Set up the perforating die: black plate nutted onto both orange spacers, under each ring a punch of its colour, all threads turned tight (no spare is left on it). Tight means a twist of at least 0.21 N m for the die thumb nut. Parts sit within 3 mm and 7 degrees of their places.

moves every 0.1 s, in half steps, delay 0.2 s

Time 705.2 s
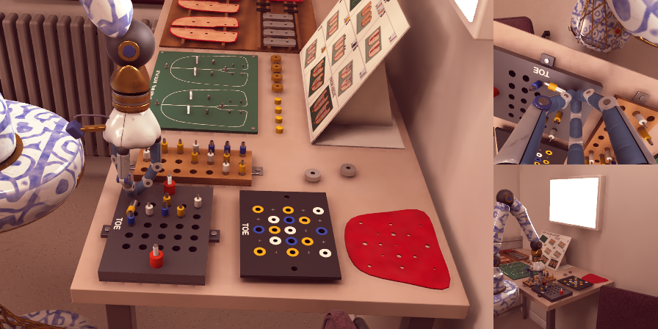C535 R456660460498599487522513597000t500493647i507504647m494504647e412530474

hold
hold
hold
R500498500500500502500
R500496500
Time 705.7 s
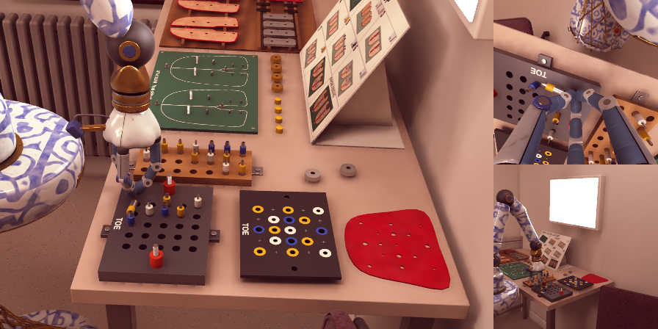C535 R456660461497599487523513596000t500493647i507504647m494504647e413530474

R500494500
R500490500
R500482498
R499472494502500500500
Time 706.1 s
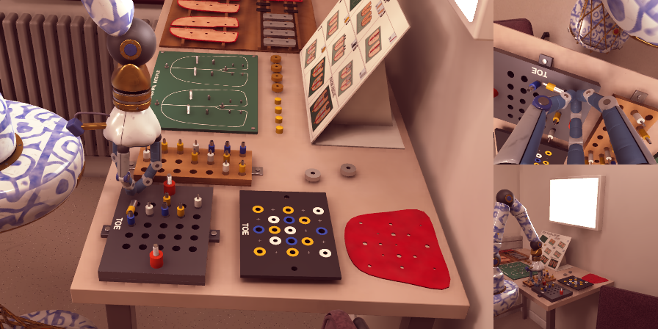C535 R456659461497599488523513596000t500493647i507504647m494504647e412530474

R498466488508500497500
R496464482512500496500
R495468480514500498500
R496474482512500498500
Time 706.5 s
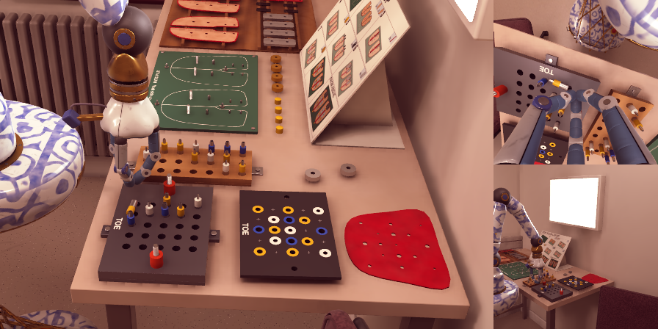C535 R456653459498600491523509597000t500493647i507504647m494504647e406528473

R498482486510500499500
R499490492
R499496496502500500500
hold
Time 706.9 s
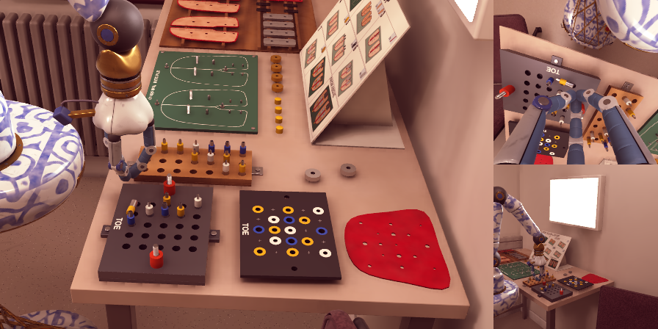C535 R455648456499600500523501597000t500493647i507504647m494504647e400527470

Rt500505498
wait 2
R506520485486486502500
R513538472474472503500
R512542480480478503500
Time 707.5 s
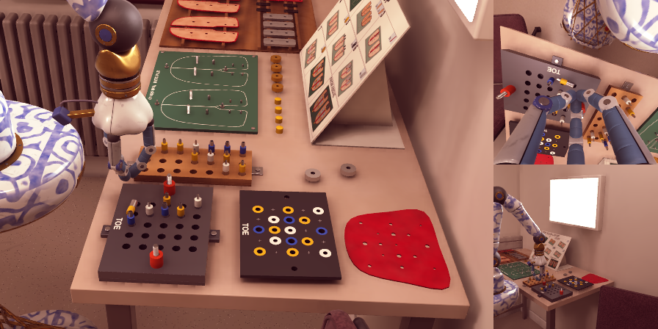C535 R455648456499600500523500597000t500493647i507504647m494504647e400527470

R503536494t500504498
R498528500
R500520500
R500512500
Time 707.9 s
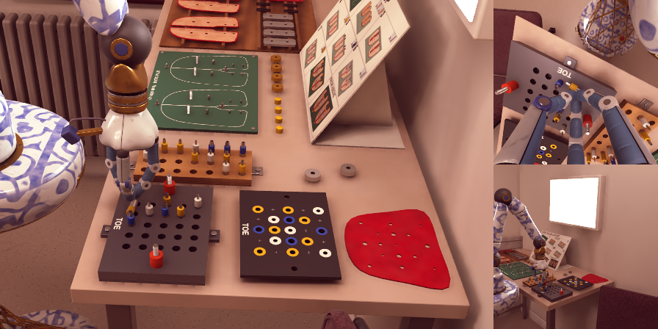C535 R456656452498599487510513599000t500493647i507504647m494504647e409529471

R500506500
R500504500
hold
Rm504498498
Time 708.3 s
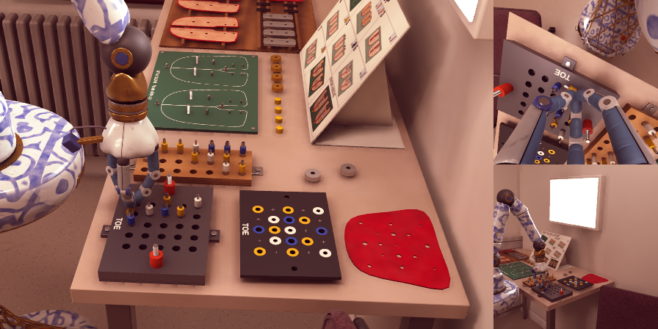C535 R457659452499599487510513599000t500493647i507504647m494504647e412530471

hold
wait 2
R498502500
hold
Rt500504498
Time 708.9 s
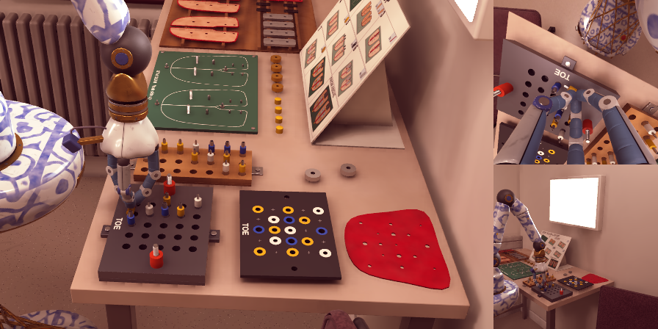C535 R457659452499599487510513599000t500493647i507504647m494504646e412530471

hold
R500500500i496498497
R498500500
R498502498m504498498
R496502499
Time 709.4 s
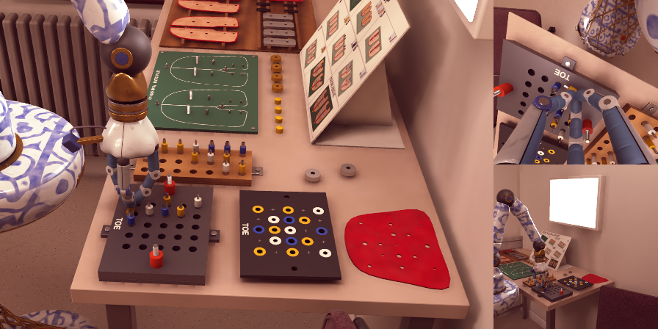C535 R457659452499599487510513599000t500493647i507504647m494504647e412530471

hold
R494500501m503498498
R494502501t500503498
R496502502498502500500
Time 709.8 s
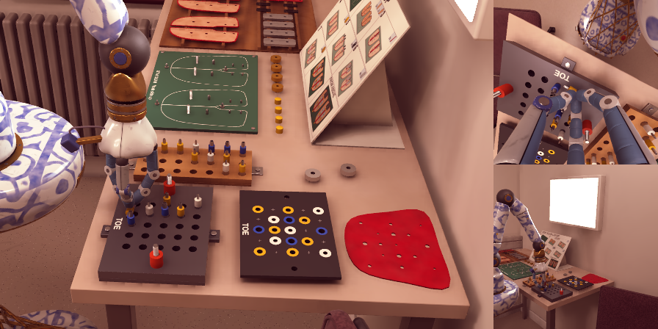C535 R456659452499599487510513599000t500493647i507504646m494504646e411530471

R497500504
R499502504500504500500
R499502506
R501500508500504500500
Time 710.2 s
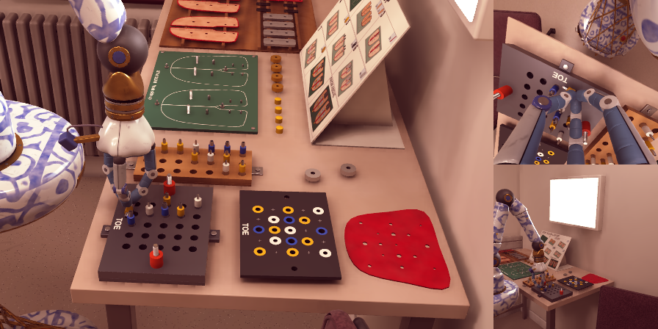C535 R455659453499599486511514598000t500493647i507504646m494504646e411529471

R499500510500506500500m503499499
R499502508500506500500
R499502508500506500500
R501502510500506500500
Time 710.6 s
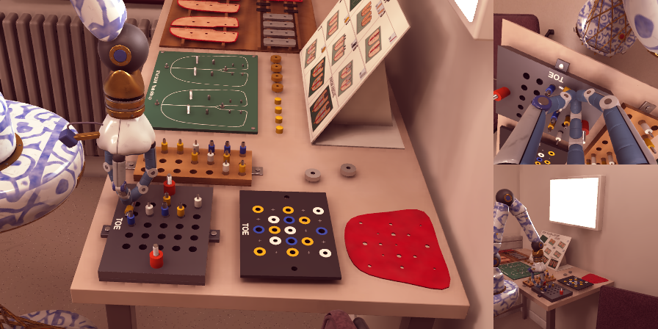C535 R455659454498599487515513598000t500493647i507504646m494504646e411529472

R502502512500506502500
R499502510500506502500
R499502508502506500500
R499502508502504500500
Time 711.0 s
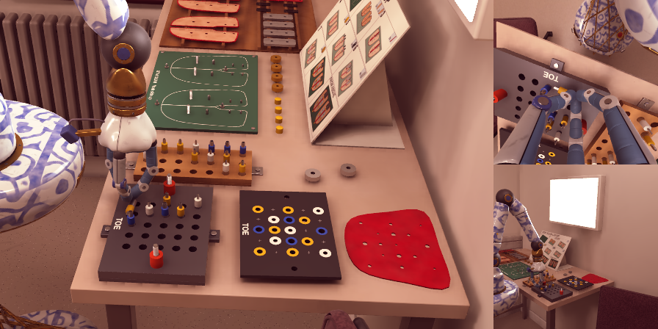C535 R455659456497599487519514597000t500493647i507504646m494504646e411529473

R499500508500504500500
R501500506500504500500i495497498
R501502504
R500502502500502500500
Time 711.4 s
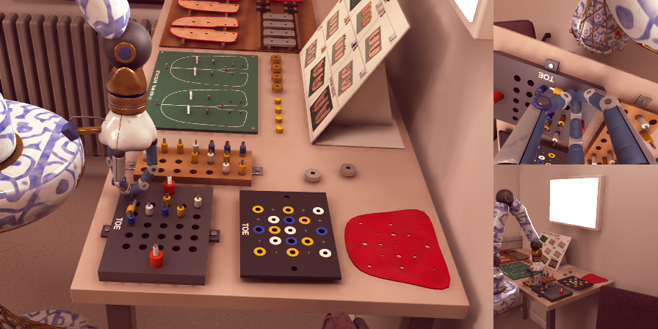C535 R455659458496599487522513597000t500493646i507504646m493504646e411530473

hold
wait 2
R500498500
R500496500500498498500
R500494500
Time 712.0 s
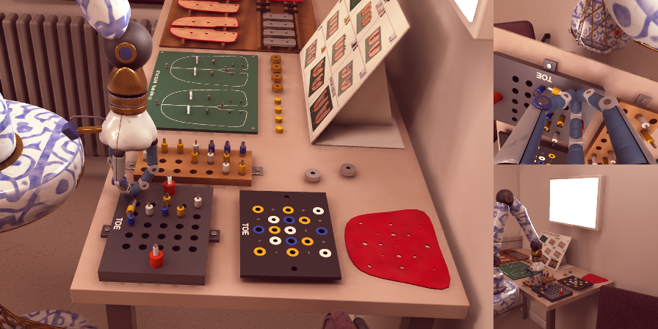C535 R455660459496599487524513596000t500493647i507504647m493504646e412530473

R500490500m504499498
R500482498502500500500
R499472496504500499500t500504498
R497466490508500499500
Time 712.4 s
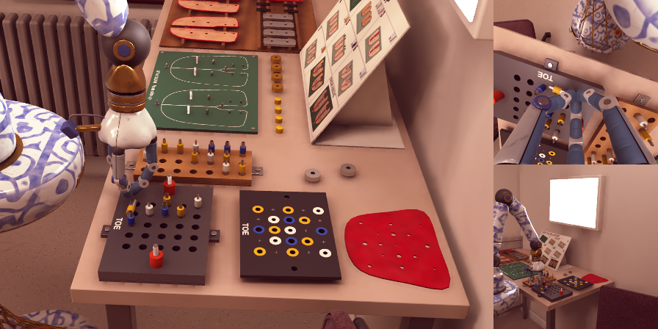C535 R455658459497599487523513596000t500493647i507504647m493504646e410529473

R496464484512500496500
R496468482512500496500m504498498
R494476485512500498500
R497484490510500499500
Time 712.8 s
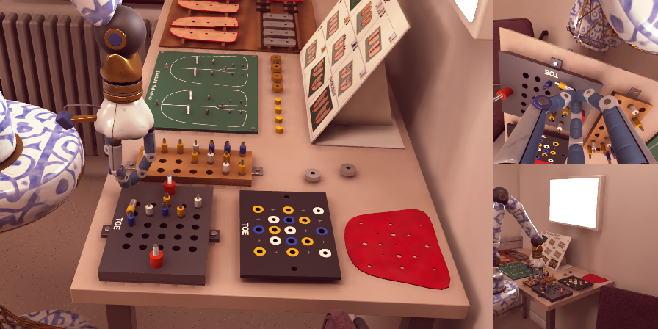C535 R454651457499600493523507597000t500493646i507504647m493505646e402527471

R499492492506500499500
R499496496
hold
hold
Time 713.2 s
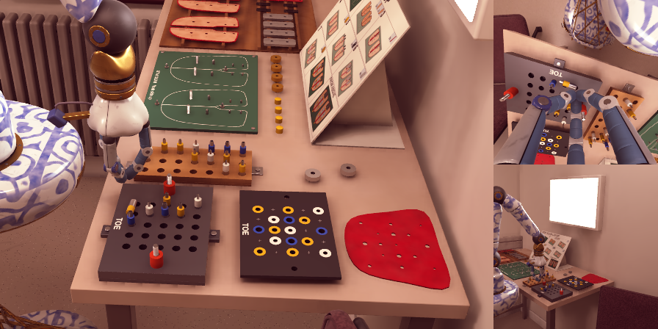C535 R453648455500600500523500597000t500493646i507504647m493505646e398527470

hold
R504504498484498502500t500502499i497498498m503499499
R505510493467494506500t500496499i502501499m497502499
R509518493453492508500t500489500i508505500m491506500
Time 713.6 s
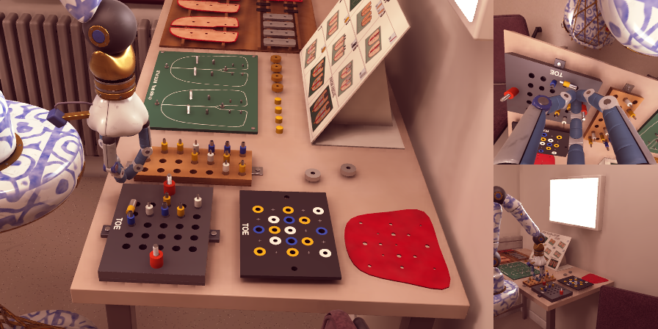C535 R453648454500600498523502597000t500493646i507504647m493505646e398527470

R511522493449490509500t500488500i510506500m490507500
R509524495449490509500i508505501m492505501
R508522497455492508500
R506520499472496506500t500499500
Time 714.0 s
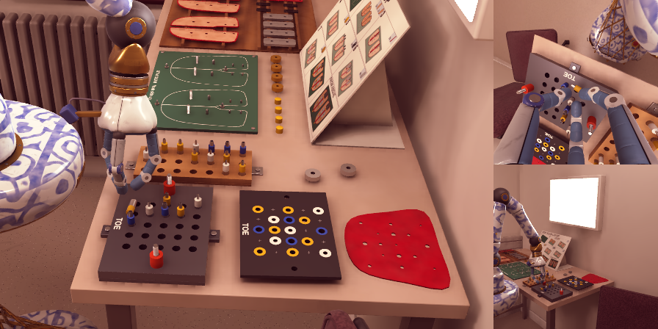C535 R455651452495594465515535592018t500482646i514508646m486510646e406528474

R502518500i501500500m499500500
R498514498
R498508498m500499500
R500504500t500501500
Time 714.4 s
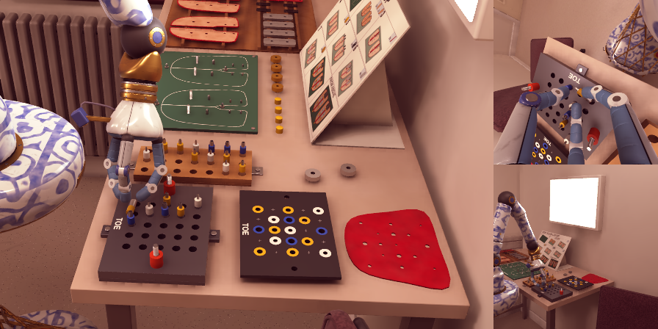C535 R456656451493586450512551585023t500480646i516510647m483511647e417532480

hold
hold
hold
R500508500
R502514500
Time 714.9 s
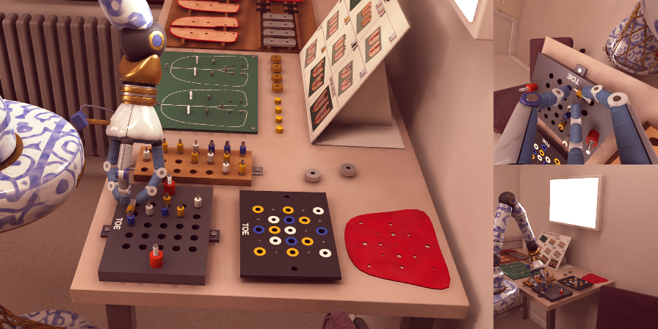C535 R456656451493586450512551585023t500481646i517510647m483510647e418532480

R502516500
R500512502
R498510500
R500508500
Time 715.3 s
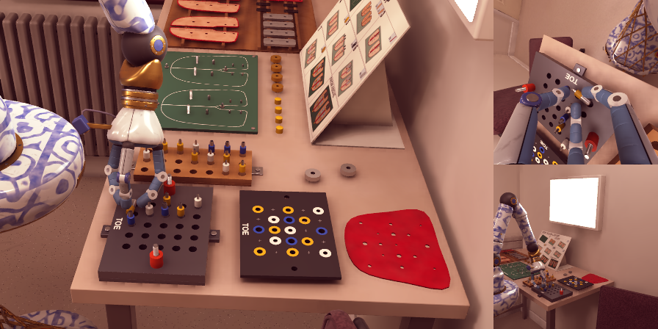C535 R456659451493586450512551585022t500481646i517510647m483510647e421534481

hold
R500502500
hold
hold
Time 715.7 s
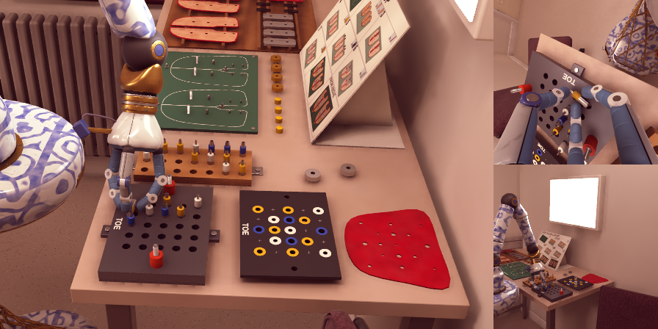C535 R456661451493586450512551585022t500481646i517509646m484509646e422534482

Rt500502500i498499500m502499500
Rt500505500i496498500m504498500
R500502500t500502500i498499500m502499500
Rt500503499i496498498m504498498
Rt500506497i492496496m508496496
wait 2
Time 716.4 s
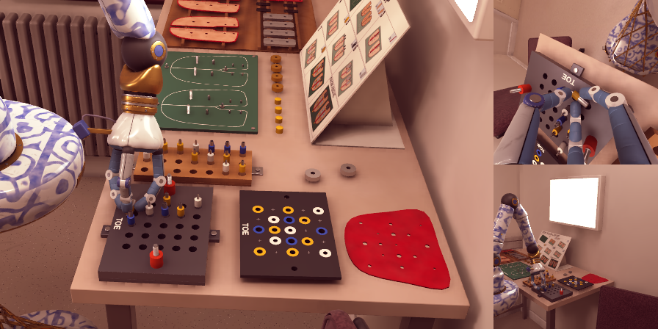C535 R456661451493586450512551585015t500484646i513507646m487507646e423534482

hold
hold
hold
Rt500499501i496500499m504499499
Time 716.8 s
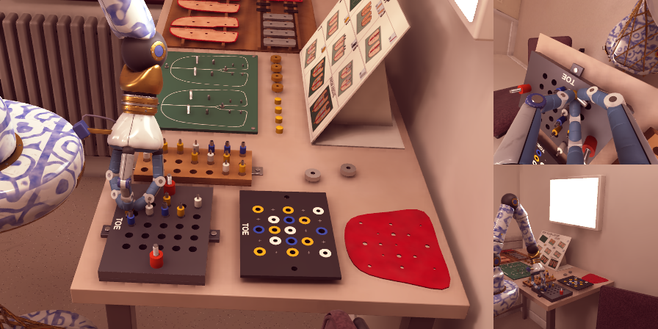C535 R456661451493586450512551585007t500490644i511505645m489505644e423535482

hold
Rm503500499
hold
Rt500496502i503503502m498503502
hold
Rt500497502i503504503m497504503
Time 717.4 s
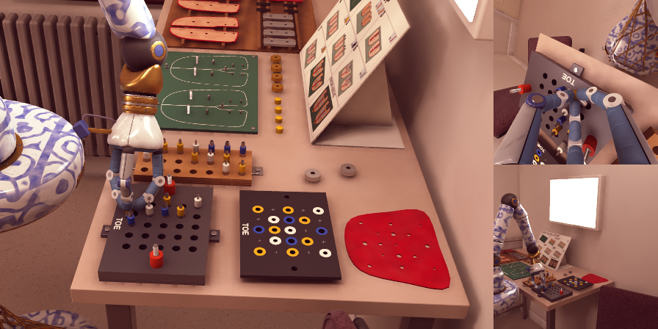C535 R456661451493586450512551585006t500489645i510504645m490504644e423534482

R498502500m498504502
R496500501
R494500501500498500500
R494502501
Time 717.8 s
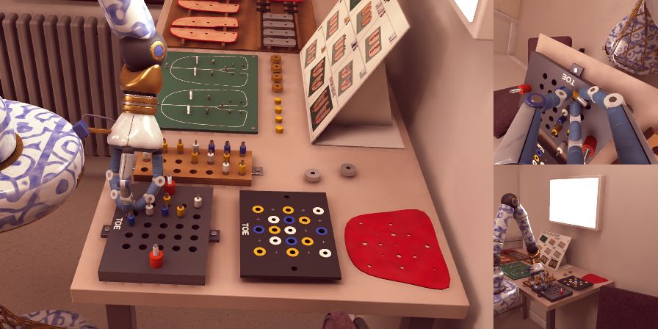C535 R456661451493586450512551585013t500486647i512507647m487506647e423534482

R494502501
R494502501500498500500m501503501
R494502503
R495502505
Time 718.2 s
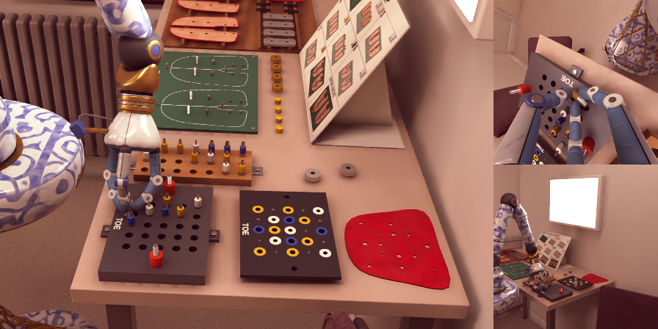C535 R455661452494586450511551586013t500486647i512507647m486507647e422534482

R497502506i501502500m501503500
R497502508
R499502508m501504500
R499502506
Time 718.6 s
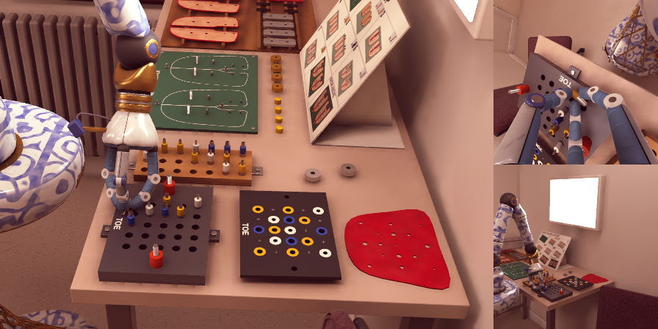C535 R454661453494586450510551586013t500486647i513507647m487506647e421534482

Ri500502501
hold
R500500502
hold
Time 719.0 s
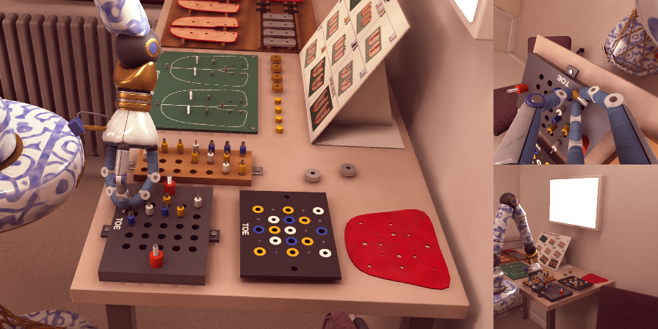C535 R454661454494586450510551586013t500486647i513507647m488507647e421534483

hold
Ri499502500
hold
R500502502
R501502504
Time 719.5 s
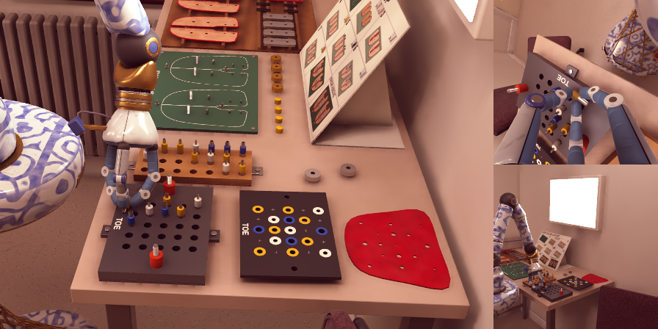C535 R454661454494586450510551586013t500486647i513507647m488508647e421534483

R501502506500502500500
R501500508500504500500i499502500m500502501
R499500508500504500500
R499502510500504500500m500501500
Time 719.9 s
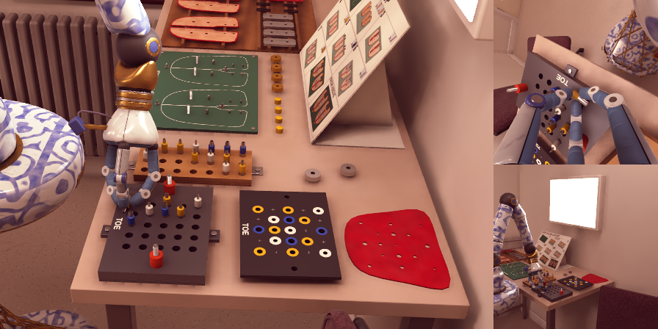C535 R454661454494586450511551585013t500486647i513507647m488508647e421534483

R501502510500504500500
R501500510500504500500i499502500m501500499
R501500510502506500500
R501500508502506500500m501500500
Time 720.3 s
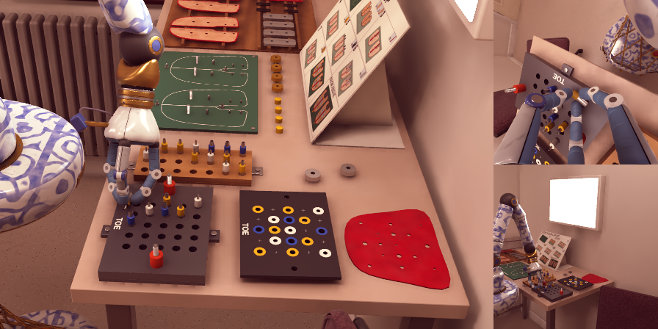C535 R454661456492586450513551585014t500486647i512507646m487508647e422534484

R501500508500504500500
R501500508500504500500
R501502506m502501500
R501502504i500501500
